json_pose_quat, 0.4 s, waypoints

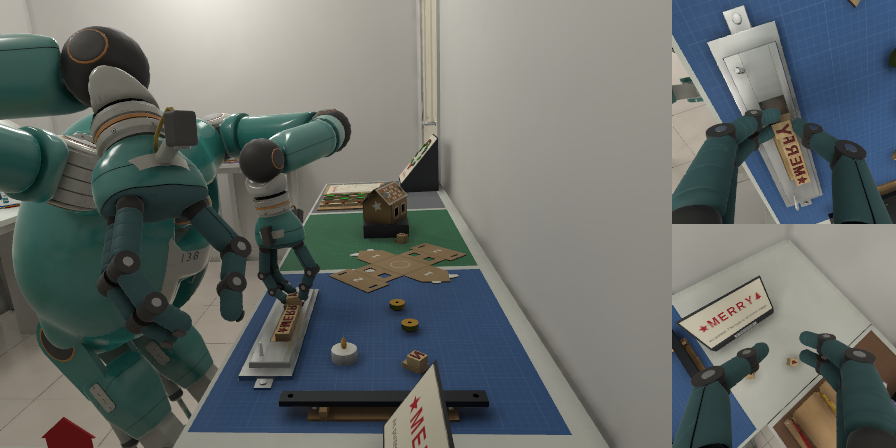R 497 -564 227, 49 -37 -79, -45 -88 13, 33, tips 0 -26 145, 12 25 147, -12 25 147. L 398 -130 49, 13 4 -99, 98 -18 12, 14, tips 0 17 146, 12 -12 145, -12 -17 147. Base. Camera 691 -855 379, -27 93 -26, 96 26 -6
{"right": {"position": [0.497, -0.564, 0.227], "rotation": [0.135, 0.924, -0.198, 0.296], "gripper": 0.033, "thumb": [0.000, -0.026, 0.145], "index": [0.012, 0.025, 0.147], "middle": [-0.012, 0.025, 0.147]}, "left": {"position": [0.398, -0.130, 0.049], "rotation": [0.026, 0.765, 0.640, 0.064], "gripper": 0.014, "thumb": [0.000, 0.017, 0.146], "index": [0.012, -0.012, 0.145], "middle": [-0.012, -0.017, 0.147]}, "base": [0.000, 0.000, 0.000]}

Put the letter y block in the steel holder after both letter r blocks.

{"right": {"rotation": [0.135, 0.925, -0.198, 0.296], "gripper": 0.034, "index": [0.012, 0.025, 0.146], "middle": [-0.012, 0.025, 0.146]}, "left": {"position": [0.397, -0.131, 0.041], "rotation": [0.015, 0.766, 0.641, 0.043], "gripper": 0.012, "thumb": [0.000, 0.016, 0.145], "index": [0.012, -0.013, 0.146], "middle": [-0.012, -0.013, 0.146]}}
